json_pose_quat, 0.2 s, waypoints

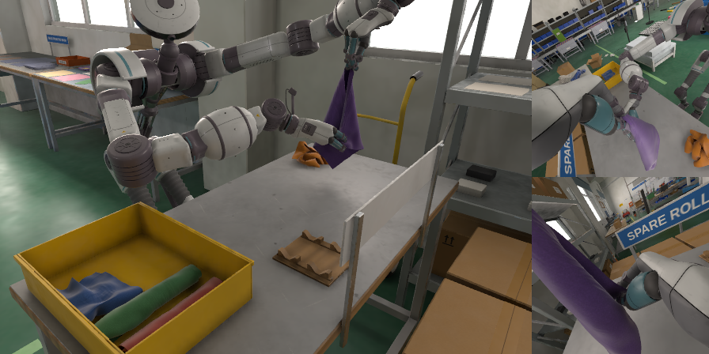R 826 140 1035, 24 83 -51, 96 -28 -1, 0, tips 18 54 153, 31 63 154, 4 64 156. L 828 169 1283, -17 5 -98, 26 97 0, 0, tips 19 -50 153, 29 -64 155, 6 -57 152. Base. Camera 1386 -961 1465, -56 71 -42, 78 62 1
{"right": {"position": [0.826, 0.140, 1.035], "rotation": [0.299, -0.696, -0.520, -0.395], "gripper": 0.000, "thumb": [0.018, 0.054, 0.153], "index": [0.031, 0.063, 0.154], "middle": [0.004, 0.064, 0.156]}, "left": {"position": [0.828, 0.169, 1.283], "rotation": [0.088, -0.130, -0.988, -0.013], "gripper": 0.000, "thumb": [0.019, -0.050, 0.153], "index": [0.029, -0.064, 0.155], "middle": [0.006, -0.057, 0.152]}, "base": [0.000, 0.000, 0.000]}

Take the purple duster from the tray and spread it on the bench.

{"right": {"rotation": [0.297, -0.699, -0.515, -0.397], "thumb": [0.025, 0.082, 0.140], "index": [0.029, 0.047, 0.147], "middle": [0.006, 0.051, 0.150]}, "left": {"position": [0.828, 0.169, 1.284], "thumb": [0.025, -0.080, 0.140], "index": [0.028, -0.041, 0.146], "middle": [0.007, -0.051, 0.149]}}
